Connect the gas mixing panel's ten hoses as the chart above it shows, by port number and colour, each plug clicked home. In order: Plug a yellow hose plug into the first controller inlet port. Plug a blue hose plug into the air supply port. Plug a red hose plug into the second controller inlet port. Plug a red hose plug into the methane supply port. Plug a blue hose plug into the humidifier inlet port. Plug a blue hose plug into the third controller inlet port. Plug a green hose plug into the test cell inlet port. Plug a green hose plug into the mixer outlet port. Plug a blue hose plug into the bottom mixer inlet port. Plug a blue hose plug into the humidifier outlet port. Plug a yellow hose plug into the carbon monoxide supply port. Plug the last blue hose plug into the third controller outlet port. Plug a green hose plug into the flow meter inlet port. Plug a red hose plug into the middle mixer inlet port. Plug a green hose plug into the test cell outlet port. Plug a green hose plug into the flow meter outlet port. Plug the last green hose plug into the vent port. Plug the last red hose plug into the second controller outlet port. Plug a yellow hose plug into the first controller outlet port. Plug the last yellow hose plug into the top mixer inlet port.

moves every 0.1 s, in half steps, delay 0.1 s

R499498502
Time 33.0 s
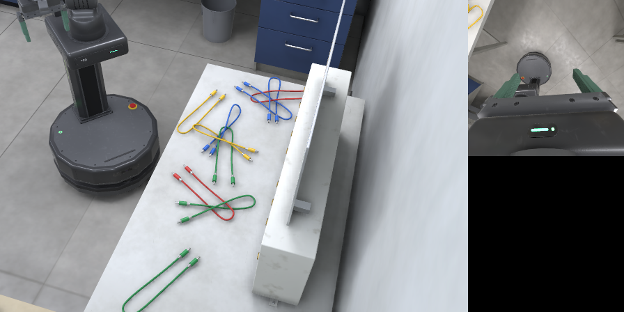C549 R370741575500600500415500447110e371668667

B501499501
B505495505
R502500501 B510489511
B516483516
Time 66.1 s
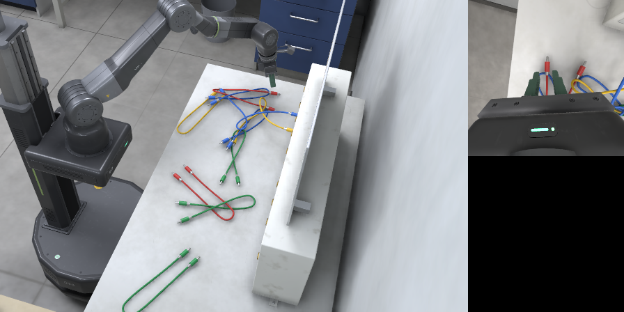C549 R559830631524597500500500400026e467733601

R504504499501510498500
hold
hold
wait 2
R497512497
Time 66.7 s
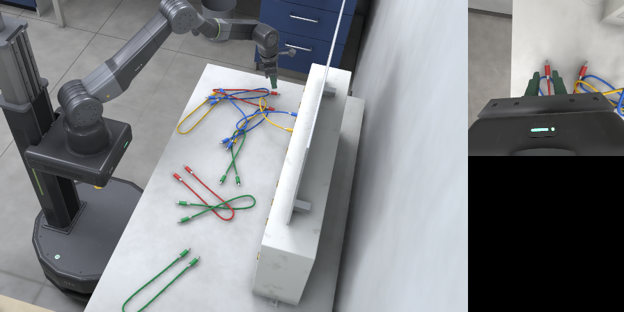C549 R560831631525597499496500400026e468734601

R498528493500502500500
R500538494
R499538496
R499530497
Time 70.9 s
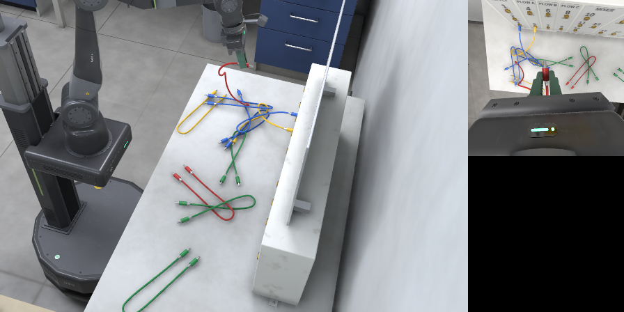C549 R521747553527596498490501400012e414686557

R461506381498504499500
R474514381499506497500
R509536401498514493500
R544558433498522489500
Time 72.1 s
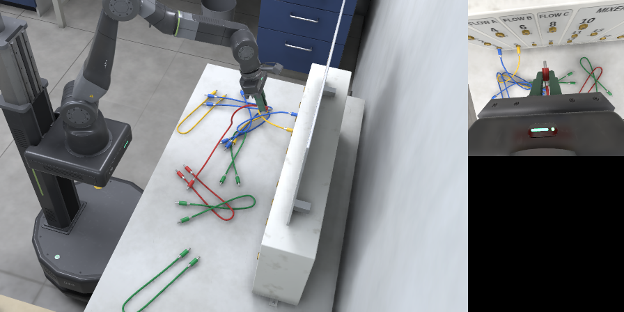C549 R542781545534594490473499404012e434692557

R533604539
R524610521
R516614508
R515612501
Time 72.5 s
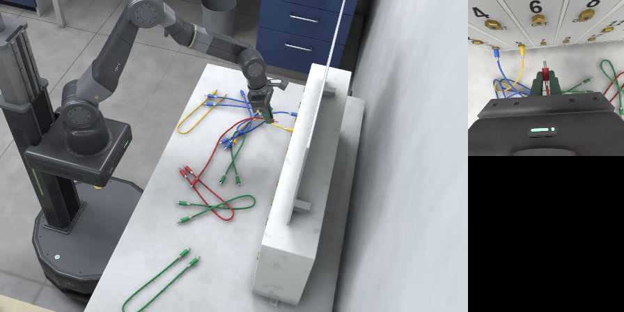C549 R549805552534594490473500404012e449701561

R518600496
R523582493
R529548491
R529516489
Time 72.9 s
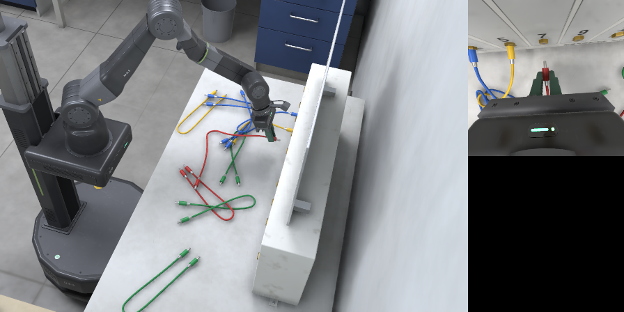C549 R554826551534594490473500404012e462711563

R519500494
hold
hold
hold
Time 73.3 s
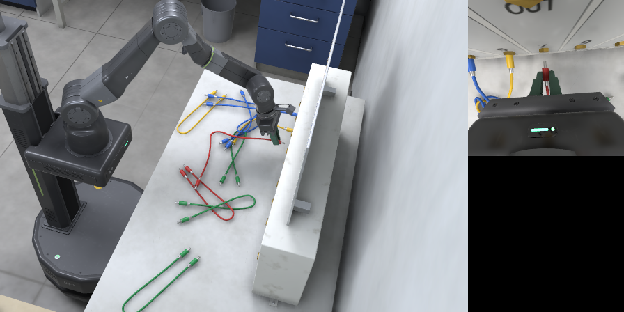C549 R558827550534593490473500404012e465714562

hold
hold
hold
R508498494
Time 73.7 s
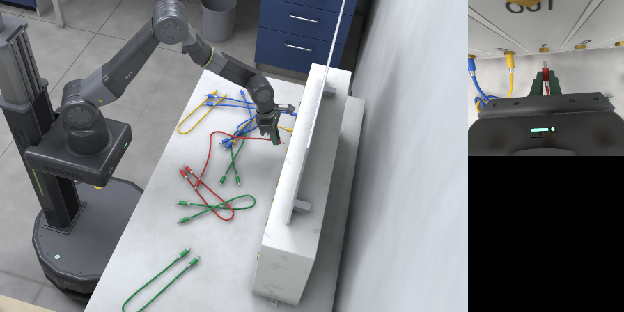C549 R557827550534593490473500404012e465714562

R520498492
R522498493
R518498496
R519498494
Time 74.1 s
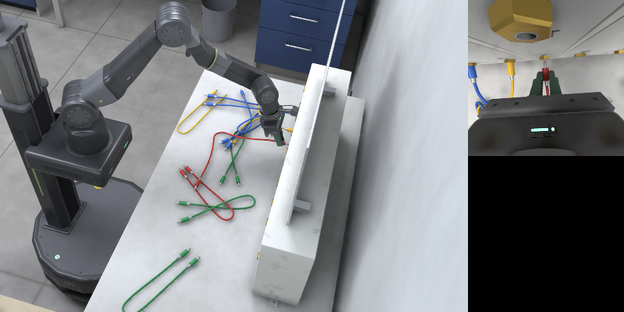C549 R562827549534593490473500404012e467716562

R522498493
R526498492
R524498491
R522500493
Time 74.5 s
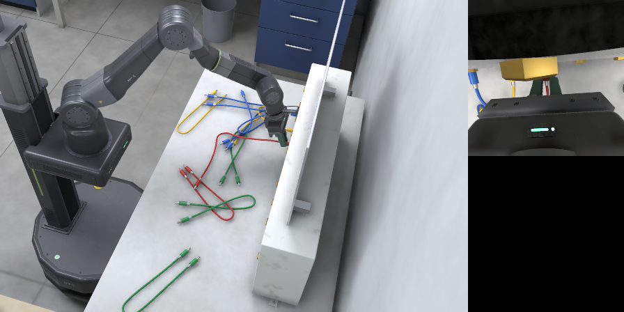C549 R565827548533594491473500404012e470719561

hold
R515498494
hold
hold
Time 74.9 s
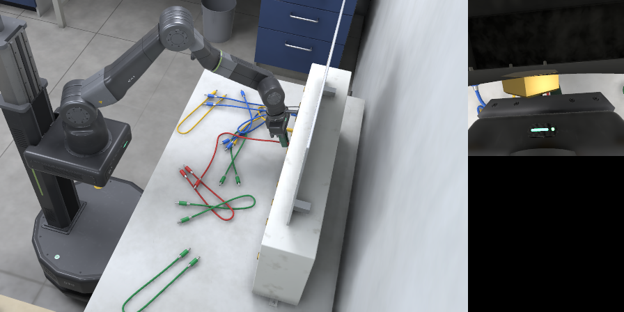C549 R565827548532594491473500404012e471720561

R505498498
R496498501
R494498500499500496500
hold
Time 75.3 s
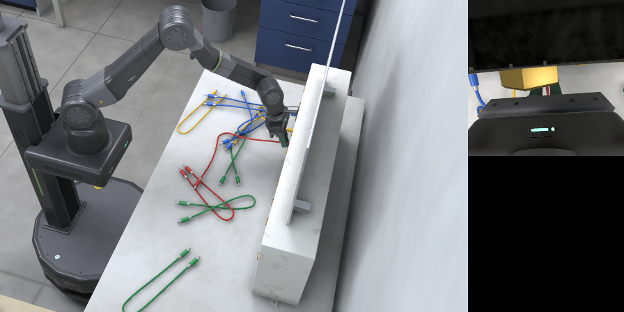C549 R565827548534593491473500404012e470719561

hold
R494496498500500500514
hold
hold
hold
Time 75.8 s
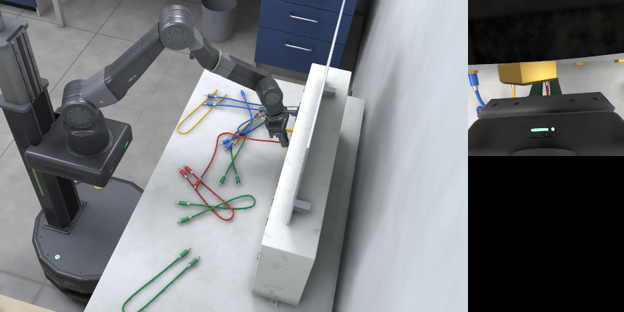C549 R565827548535593491473500404021e470718561

R496494501
R493484502
R485470499500504500500
R468460489500522500500
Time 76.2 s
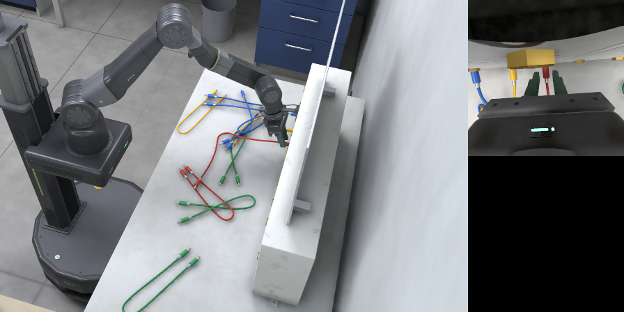C549 R563823548535593490472500404026e467716561

R449462476500542500500
R426472462499554497500
R406488453498562499497
R394498446500566500500
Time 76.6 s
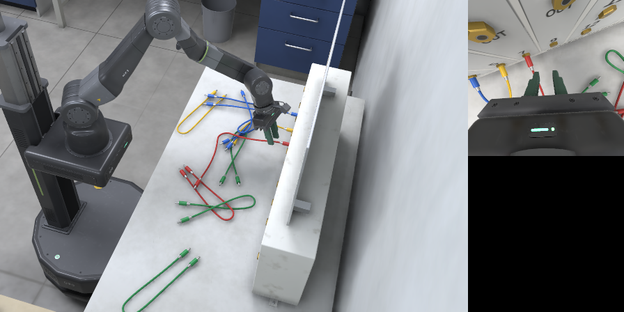C549 R548818541529593477438500422026e458707561

R389506442500566500500
R387512440500566500500
R387518442500566500500
R386522444499566502500
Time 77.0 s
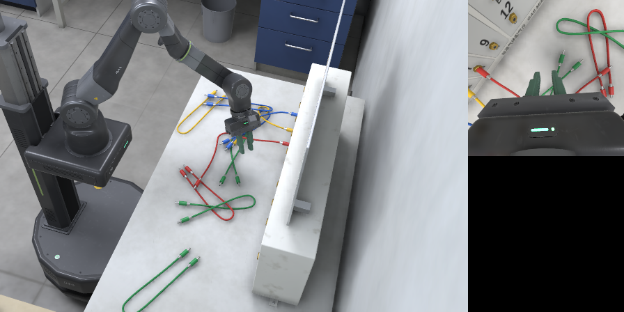C549 R526820530517593467410501456023e452702558

R388524444499566502500
R391528447498566499500
R398528452498564499497
R414524460499558502500
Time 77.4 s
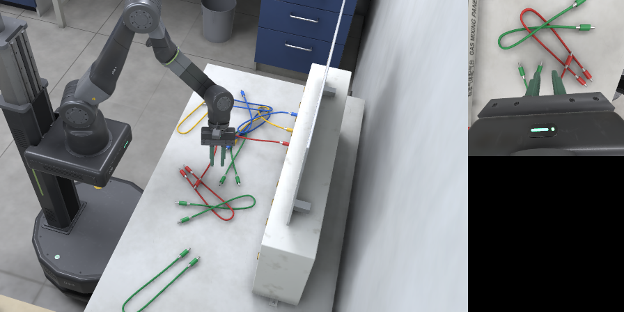C549 R502826518499593463400501505023e448700554

R435522469499550502500
R457518483500536500500
R479510493500522500500
R491502497500512500500
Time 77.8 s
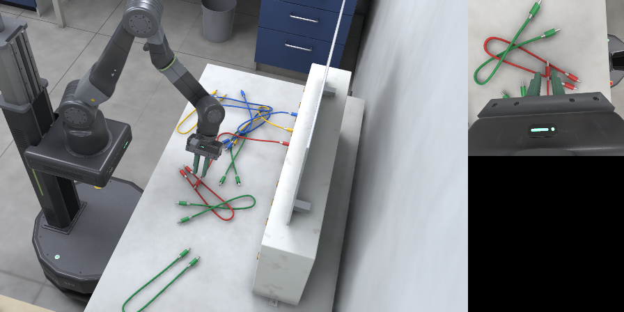C549 R490830513486593465407500537020e449700550

R496500499
hold
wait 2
R498514499500500500506
R497528501500502500500
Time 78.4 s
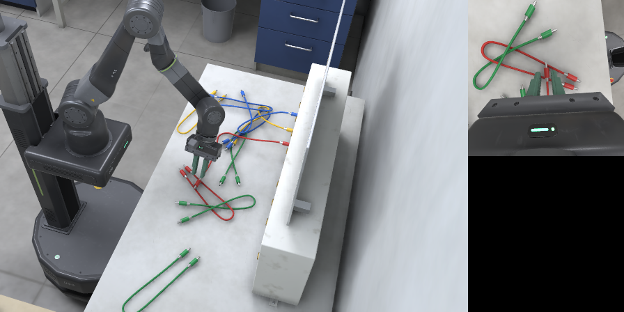C549 R489831513485593466409500540020e450701549

R497536501
R497536501500502500500
R498532499
R498522499
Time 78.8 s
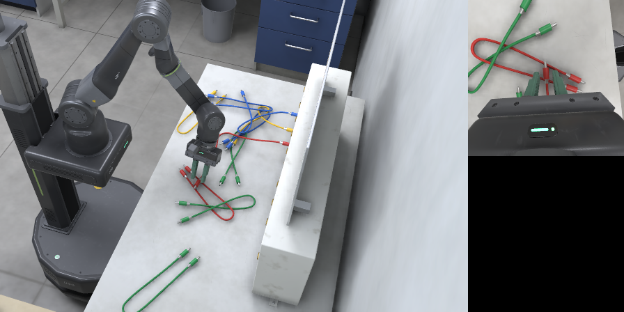C549 R489838513484593466409500542026e455705549

R497512501
hold
hold
R498500499500500500474
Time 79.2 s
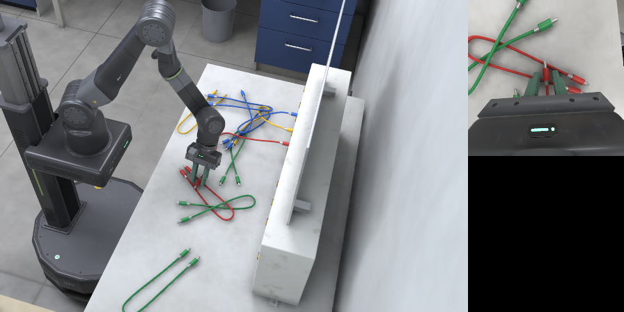C549 R489841513484593466409500542026e457707549

hold
hold
hold
hold
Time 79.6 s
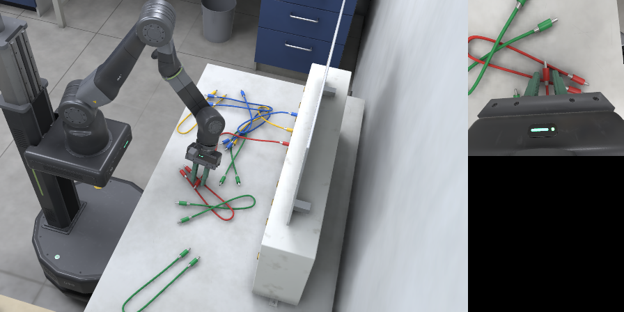C549 R489841513484593466409500542015e457707549

hold
R496500501
hold
hold
